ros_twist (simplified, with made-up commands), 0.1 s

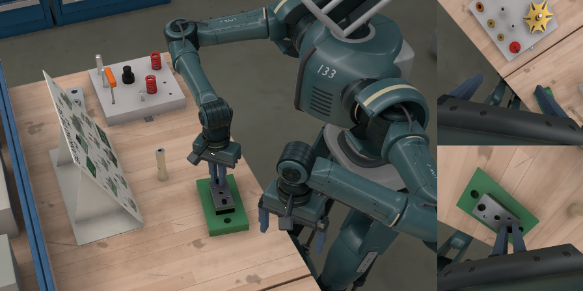R 364 -14 71, 0 1 -100, 71 -71 -1, 11. L 338 360 244, -1 -2 -100, 66 -75 1, 110. Base. Camera 769 1204 1343, -24 -70 -67, -94 34 -3

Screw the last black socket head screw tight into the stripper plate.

right_twist: {linear: {x: -0.006, y: 0.003, z: -0.001}, angular: {x: -0.04, y: -0.01, z: -2.03}}
right_gripper: {position: 0.000}
left_twist: {linear: {x: 0.000, y: 0.000, z: 0.000}, angular: {x: 0.00, y: 0.00, z: 0.00}}
left_gripper: {position: 0.110}
cmd_vel: {linear: {x: 0.000, y: 0.000}, angular: {z: 0.00}}
